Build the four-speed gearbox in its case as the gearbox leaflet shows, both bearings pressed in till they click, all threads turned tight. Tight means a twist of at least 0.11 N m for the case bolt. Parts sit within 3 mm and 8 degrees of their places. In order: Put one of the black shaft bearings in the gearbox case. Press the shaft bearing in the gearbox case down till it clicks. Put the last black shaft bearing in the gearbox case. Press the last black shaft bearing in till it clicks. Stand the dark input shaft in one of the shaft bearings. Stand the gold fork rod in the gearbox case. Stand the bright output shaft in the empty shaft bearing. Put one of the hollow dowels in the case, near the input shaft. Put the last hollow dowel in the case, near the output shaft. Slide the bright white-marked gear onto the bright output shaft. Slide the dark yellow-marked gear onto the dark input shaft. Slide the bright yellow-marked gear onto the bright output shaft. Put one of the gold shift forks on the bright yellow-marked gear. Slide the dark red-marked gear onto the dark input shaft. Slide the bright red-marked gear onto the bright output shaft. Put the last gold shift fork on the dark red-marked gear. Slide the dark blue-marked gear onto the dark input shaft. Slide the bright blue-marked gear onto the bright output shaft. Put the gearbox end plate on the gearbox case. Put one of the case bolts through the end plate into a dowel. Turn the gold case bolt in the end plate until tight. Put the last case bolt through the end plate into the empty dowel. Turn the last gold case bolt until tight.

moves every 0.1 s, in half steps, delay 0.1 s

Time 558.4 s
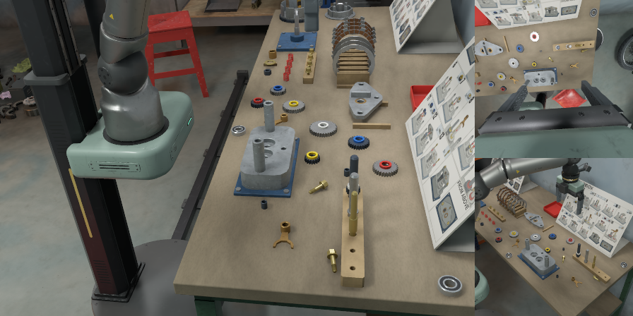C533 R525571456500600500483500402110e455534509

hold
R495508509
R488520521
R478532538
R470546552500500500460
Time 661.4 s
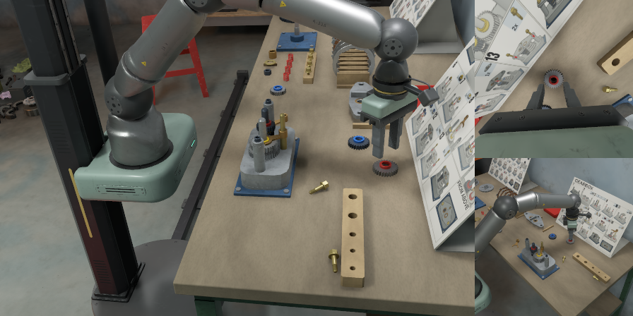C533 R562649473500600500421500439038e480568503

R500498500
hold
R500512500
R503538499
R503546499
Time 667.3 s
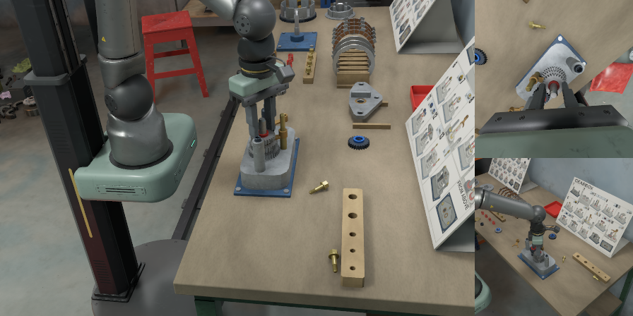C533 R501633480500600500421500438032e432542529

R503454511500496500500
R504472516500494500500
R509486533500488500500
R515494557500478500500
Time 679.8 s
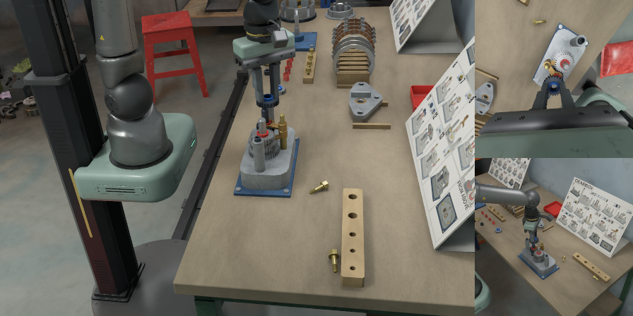C533 R504623490500600500408500460023e428542534

hold
hold
hold
R500506500
R500514500
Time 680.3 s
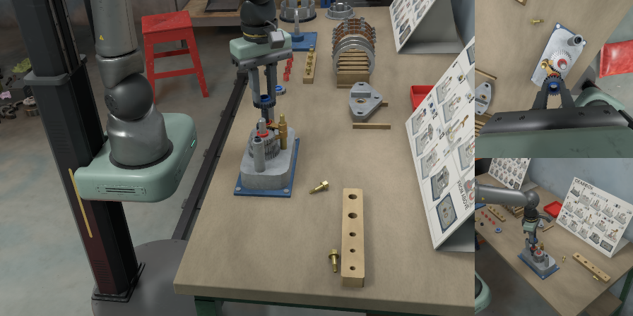C533 R503623490500600500408500460023e428542534

R500518500
R500518500
R500518500
R500520500
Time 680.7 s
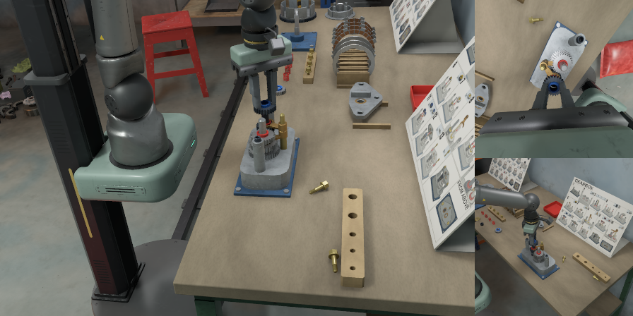C533 R503627490500600500408500460023e429542533

R499520502
R500520500
R500518500
R500516500
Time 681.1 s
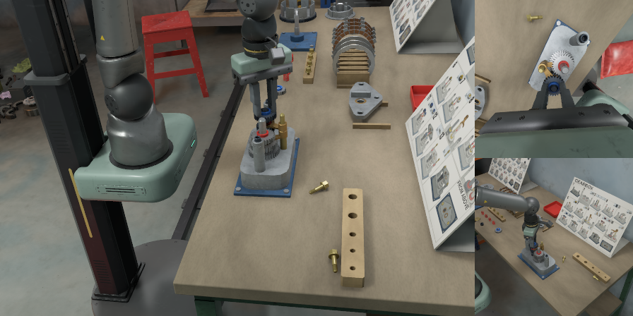C533 R503632490500600500408500460023e430542532

hold
R500502500
hold
hold
R500500500500500500510
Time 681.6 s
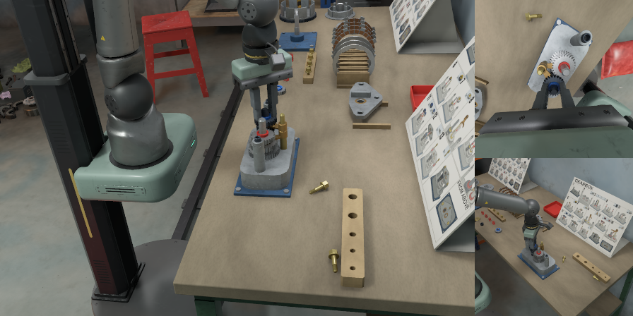C533 R503633490500600500408500460023e430542532

R500500500500500500509
hold
hold
R500490500
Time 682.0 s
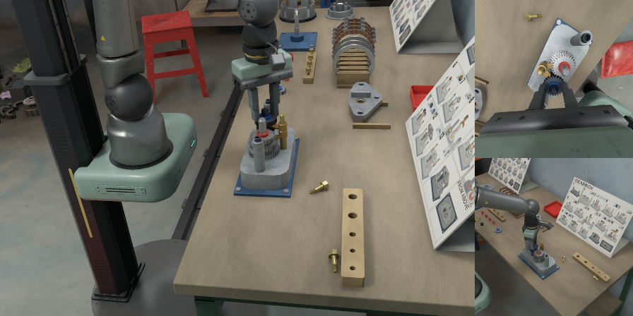C533 R503633490500600500408500460032e430542532

R499474502
R501466505500498500500
R501472510
R503480523500494500500
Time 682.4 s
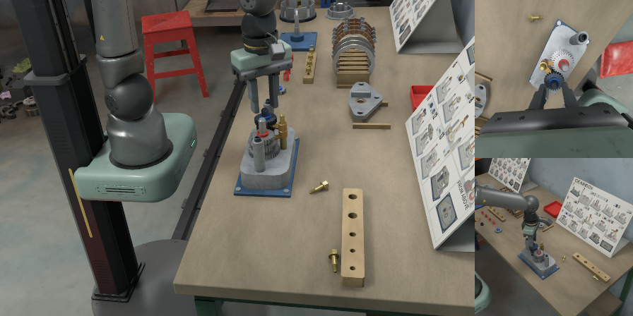C533 R503627491500600500409500459032e428542533

R504486541500488500500
R509496565500484500506
R510506587500480500500
R511516597500476500500
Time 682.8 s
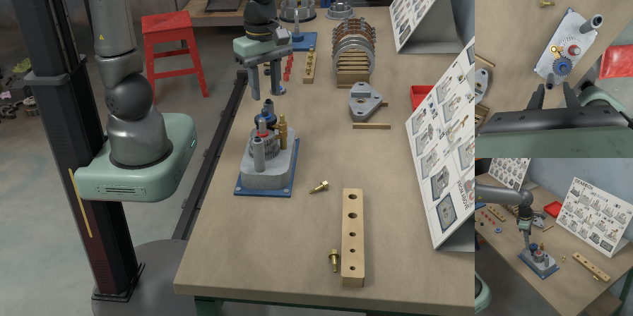C533 R505626505500600500414500448038e424541537

R511524597500476500500
R509530596500476500500
R509534596502476501500
R511534597502478501500
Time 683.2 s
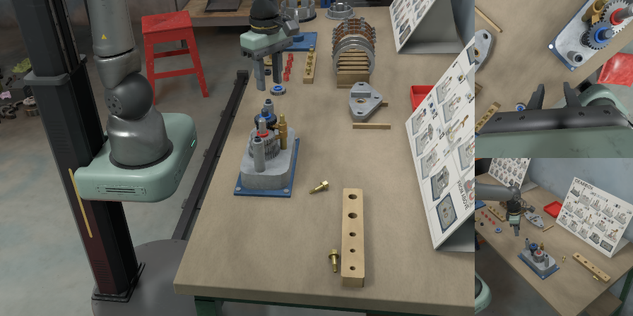C533 R507633526500600500425499433038e424541539

R512534595500478500500
R510534594501476498500
R510534594503476499500
R512532595502476501500
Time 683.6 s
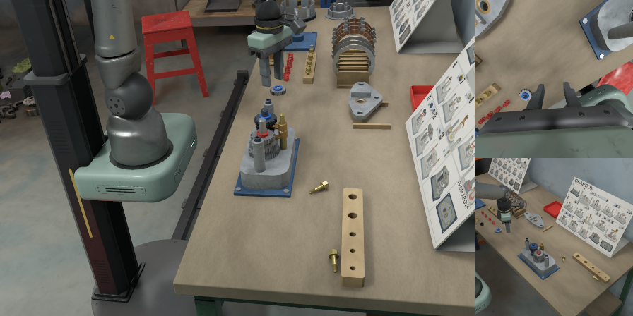C533 R510640547500600500439500421038e429542538

R512534595500476500500
R510530587501480498500
R507524571501484498500
R505518551500486500500
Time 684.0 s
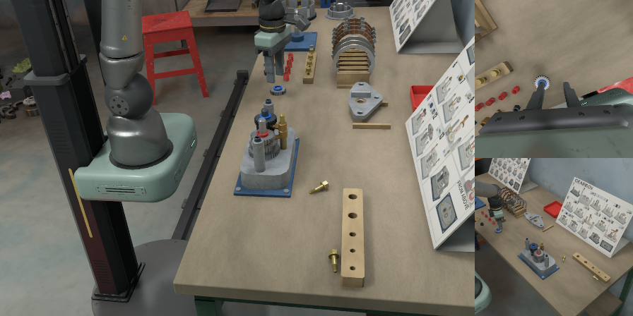C533 R512647566500600499452500412038e440543537

R503512534502492501500e527506493
R503508518502496501500
hold
hold
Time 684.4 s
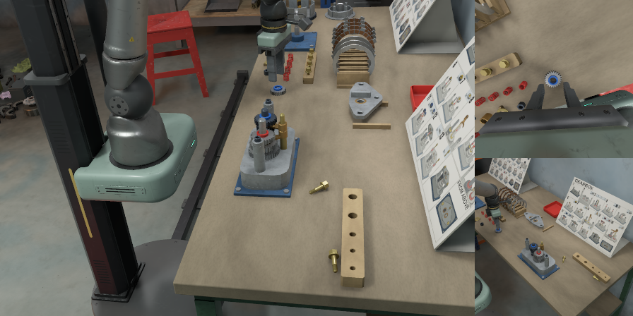C533 R513649571499600500456500410038e444544536

hold
R500500500
R500512500
R503536499
R503546499
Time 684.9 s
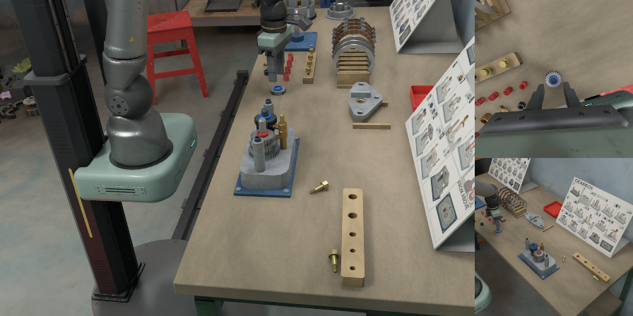C533 R513651571499600500456500410038e447545535

R502532501501500498500
R500516500
hold
hold
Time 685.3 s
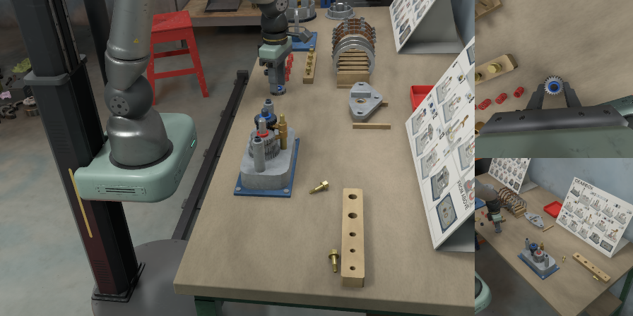C533 R513657571500600500456500410038e449545535

R500500500500500500462
hold
hold
hold
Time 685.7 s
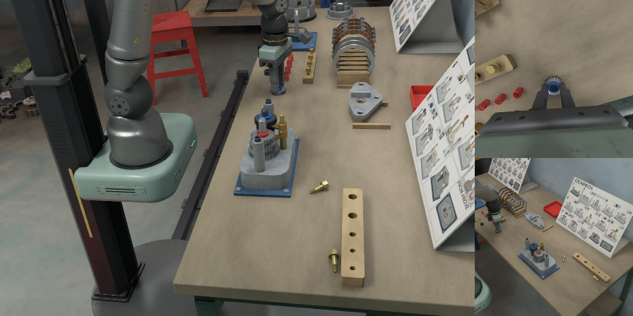C533 R513657571500600500456500410023e449545535

hold
hold
R500484496
R499468490
R496462479498498499500
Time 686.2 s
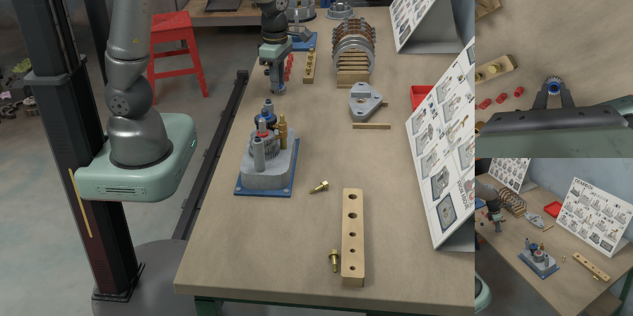C533 R513654570500600501456500410023e446544535

R495462465
R492458438500498500500
R489456415500496500500
R487456407499494502500
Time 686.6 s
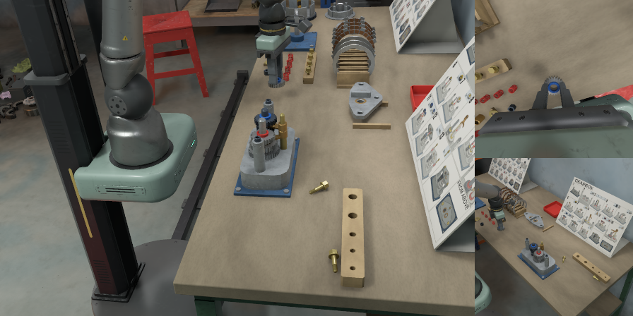C533 R511645557501600500458500409023e434542537

R488456405499494502500
R489456403500494500500
R489456403500494500500
R489458403
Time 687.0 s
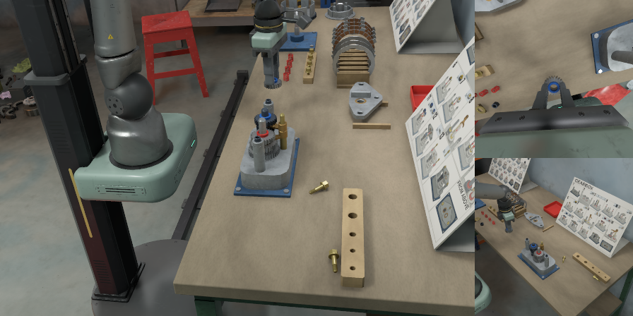C533 R509635536500600501462501407023e425542539

R489458403497496501500
R489456403497494501500
R487460402500494500500
R486470400500494500500
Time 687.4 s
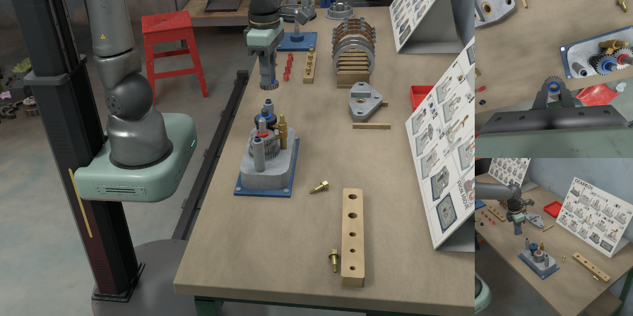C533 R506626514500600500466501406023e422542539

R487478398
R488488396499496502500
R487494398499494502500
R488498412498494499500
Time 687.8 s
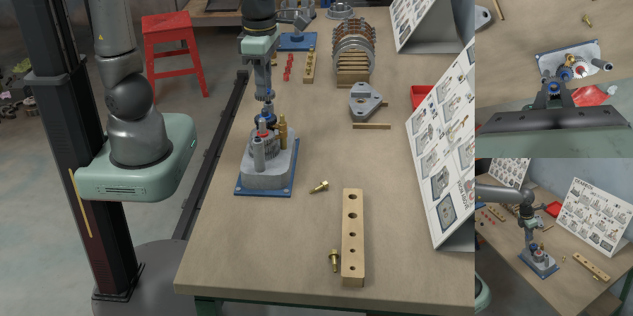C533 R503622491500600500470500405023e427542534

R492500430498496499500
R495502453
R496504470
hold
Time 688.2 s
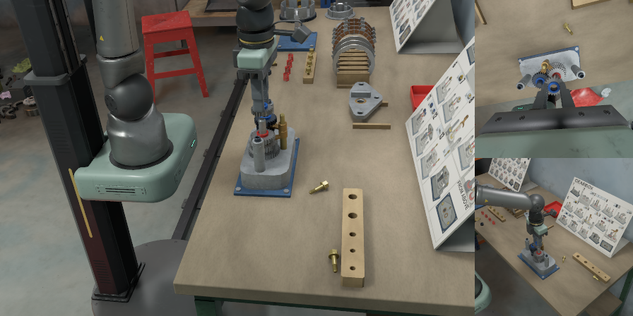C533 R501623480500600500472500404023e430542531

R499500497
hold
R500498500500498500500
hold
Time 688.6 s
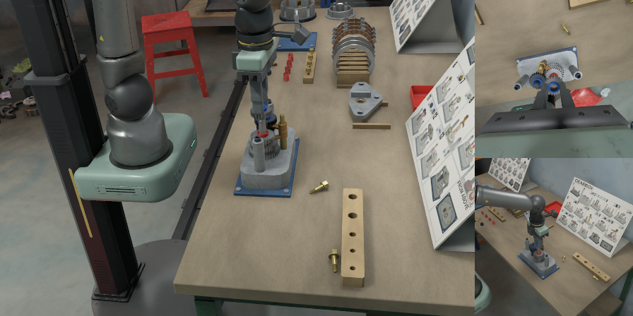C533 R501623480500600500472500404023e430542531

R500500500
R500502500
R500508500
R500514500
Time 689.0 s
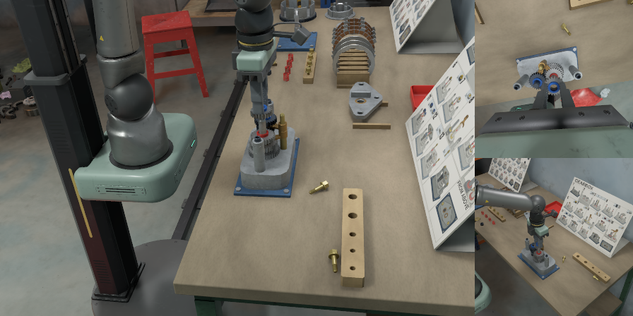C533 R501624479500600500472500404023e430542530

R503516499
R500516500
R500518500
R500520500
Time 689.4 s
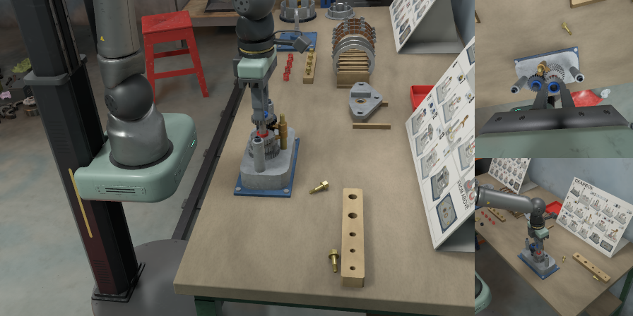C533 R501627479500600500472500404023e431542530

R500522500
R500522500
R500518500
R500514500
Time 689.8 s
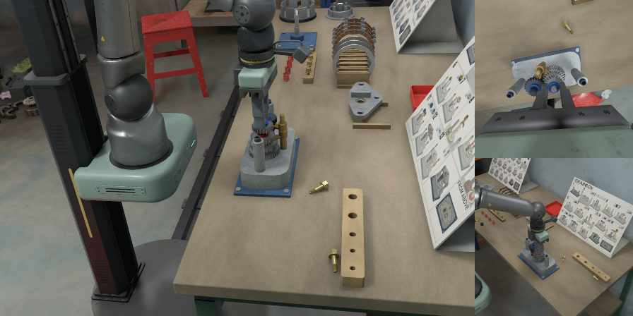C533 R501632479500600500472500404023e432542529

R500508500
hold
hold
R500500500500502500510
R500500500500502500509
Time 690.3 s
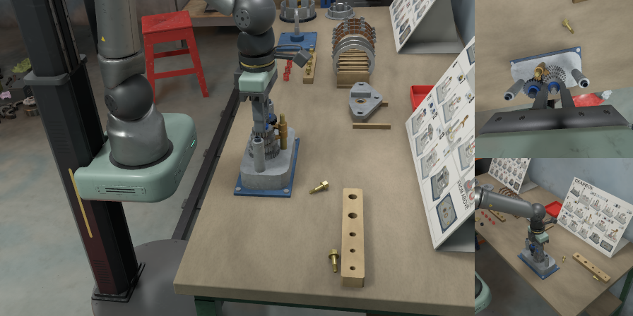C533 R501633479500600500472500404023e432542528

R500500500500500500500
hold
R500490500
R500472500
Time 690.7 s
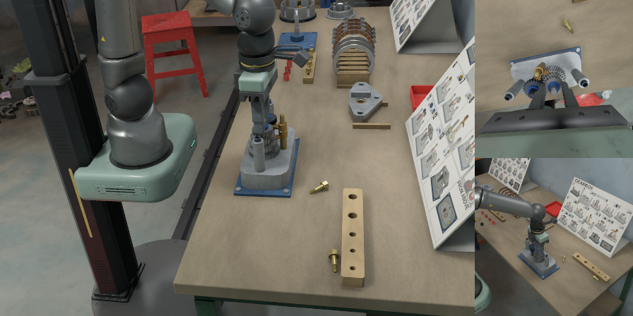C533 R501633479500600500472500404032e432542529

R503462502
R506460506
R512468511
R518480517
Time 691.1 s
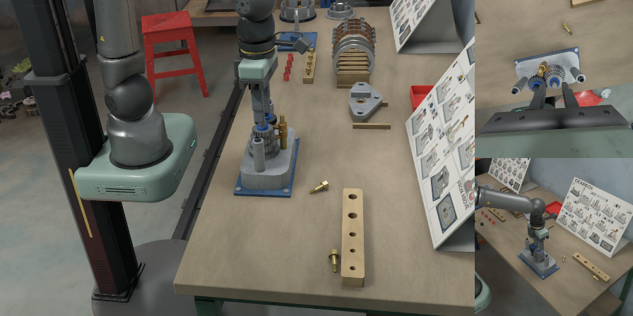C533 R502625480500600500472500404032e431542530

R532496532500498500500
R551508555
R566516570500496500492
R569522572
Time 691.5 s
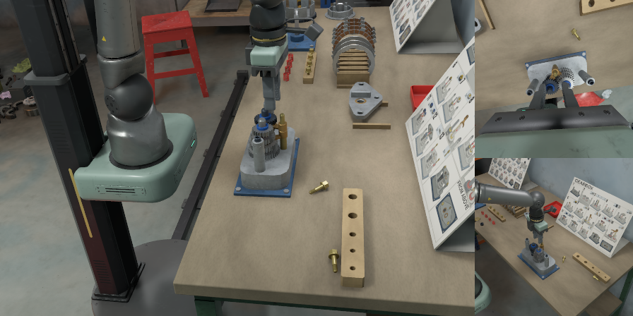C533 R511625490500600500473500404032e434542529

R568524570500498500500
R568526570500498500500
R567528571501496498500
R567528571e552514482
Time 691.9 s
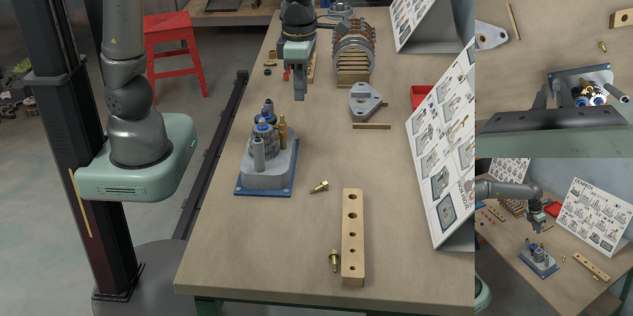C533 R527630505500600499475499403024e444544526

R567526571500498500500
R568526570500498500500
R567528571501496498500
R567528571
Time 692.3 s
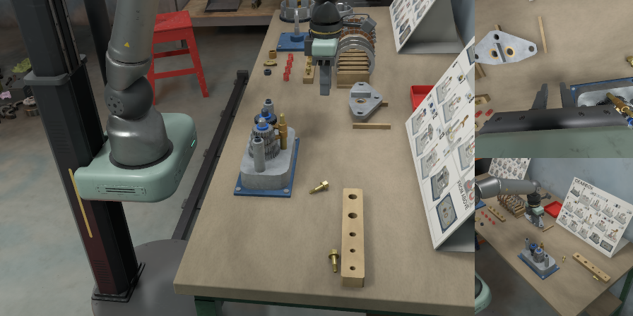C533 R542636521499600499477499403024e458549524

R567526571501498498500
R567526571500496500500
R562526564
R552522553501498498500
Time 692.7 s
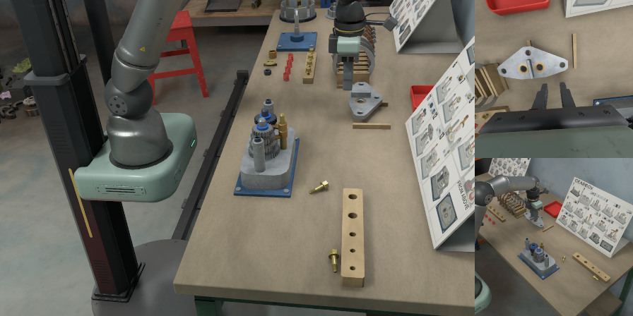C533 R557642537499600500480500402024e473557526

R537514540
R523510525
R514506512
hold
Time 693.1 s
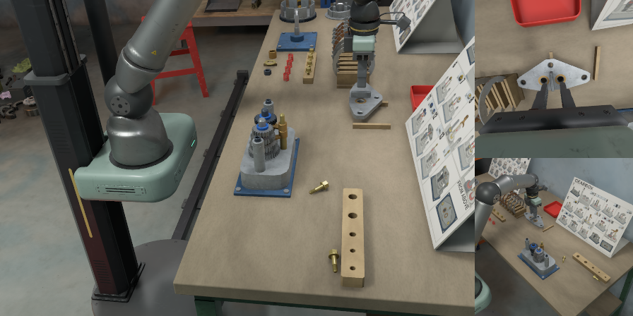C533 R564645544500600500480500402024e479560528

hold
hold
R500516500
R501532498
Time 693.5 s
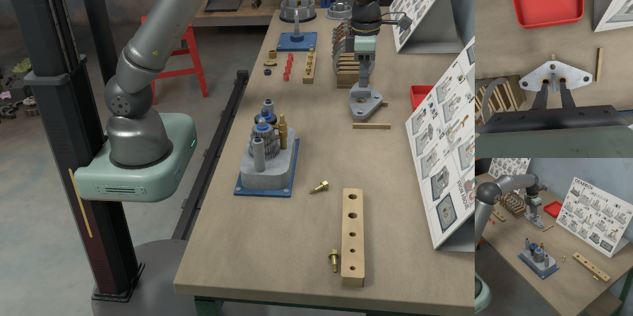C533 R564646545500600500480500402024e480561528

R501536498
R500530500
R500518500
hold
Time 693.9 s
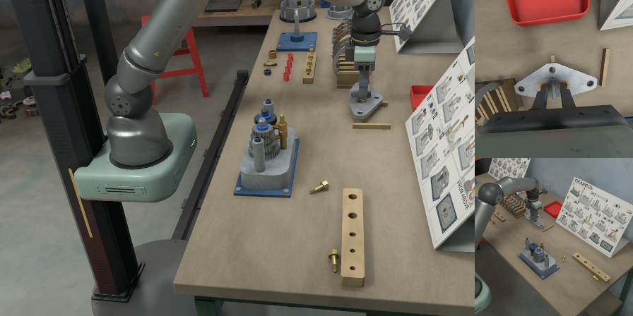C533 R565653545500600500480500402024e482562527

hold
R500498500500500500476
hold
R500500500
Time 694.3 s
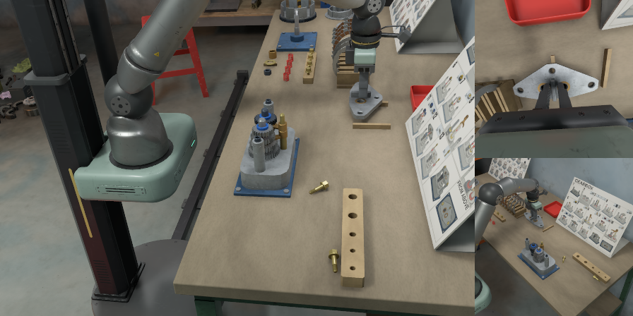C533 R565653545500600500480500402007e482562527

hold
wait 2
R500480500
R500458500
R498434499
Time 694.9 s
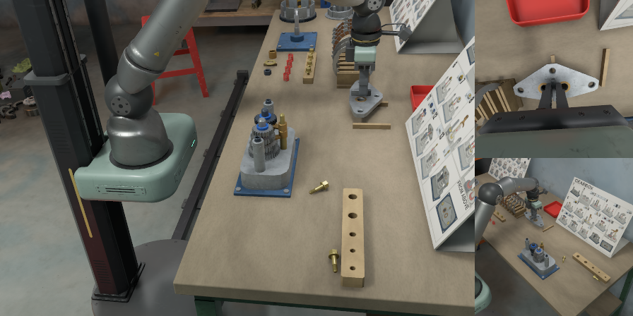C533 R565649544500600500480500402007e480561527

R496422495
R486434488
R476454474
R454468455499498502500
